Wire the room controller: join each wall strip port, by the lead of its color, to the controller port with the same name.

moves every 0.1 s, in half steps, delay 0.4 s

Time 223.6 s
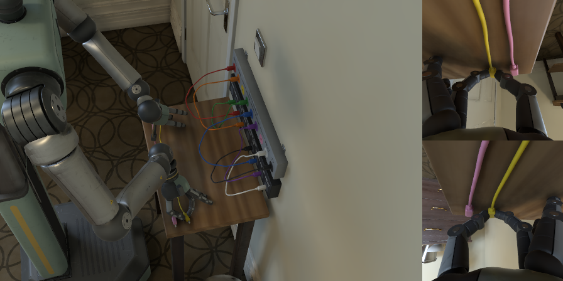C554 R485881449534582454581499559006t500486644i523594636m500510645r477588641e439794400 L459880552509582556401501515006t500512644i523410639m500488645r477411640e394794576

R492452498500494500500i500494504 L493452496498504500500i500507504
R490434499502488499500t500527485i500495503m500463475 L491434494498512500500i500506503
R485420500504480499500t500521490i500494503m500470483r500502499 L489422493497520497500
R485408500507474498500t500516493m500477489 L488412491495526495500
R483406502509470498500t500520491i500497501m500473485r500503498 L484408490493530494500
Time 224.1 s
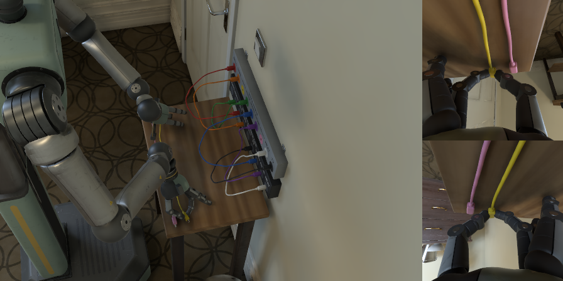C554 R484878449534582454580499559006t500486644i523589640m500510645r477584643e438794398 L459878552509582556401501515006t500512644i523416642m500488645r477412641e393794576

R481402503509468496500t500523488i500497501m500468480r500503498 L485404488494530492500
R474400504507468496500t500526486i500497501m500464476r500503498 L481402485498530493500
R472400505505468495500t500529483i500497501m500461471 L478400480500530494500
R474404512501468494500t500532481m500457468 L480404481504528493500
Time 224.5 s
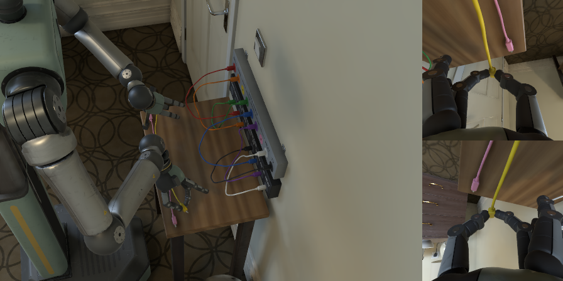C554 R482862450541583463571496570007t500486644i523583643m500510645r477585643e435791388 L457861551519583552404504529006t500512644i523422645m500488645r477413641e386791584

R480410522500470494500e488498489 L487410486508528494500e491486518
R496426538500472494500t500531481e498510510 L503430503512528495500e498486518
R518454558502474492500m500457467e517516531 L521458522516528496500
R535472573502476490500t500529483i500499500m500460471 L538476537516528496500
